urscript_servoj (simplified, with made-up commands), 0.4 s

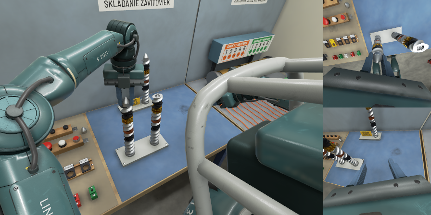R joints 129 89 -113 130 -97 56 24, 450 -293 225, 71 29 -64, 38 -92 0, 62. L joints 129 9 -112 67 -50 95 29, 492 42 297, -1 2 -100, -37 -93 -1, 25. Torso joints 288. Base. Camera 61 175 651, 65 -41 -64, -48 -87 7
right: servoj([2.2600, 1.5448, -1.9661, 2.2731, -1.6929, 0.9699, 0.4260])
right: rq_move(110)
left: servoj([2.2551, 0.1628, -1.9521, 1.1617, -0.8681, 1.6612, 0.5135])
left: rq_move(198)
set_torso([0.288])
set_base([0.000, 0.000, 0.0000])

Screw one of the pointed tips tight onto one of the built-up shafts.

right: servoj([2.2585, 1.5444, -1.9676, 2.2715, -1.6935, 0.9677, 0.4248])
left: servoj([2.1706, 0.1841, -1.8103, 1.1544, -0.9880, 1.7249, -0.3665])
left: rq_move(254)
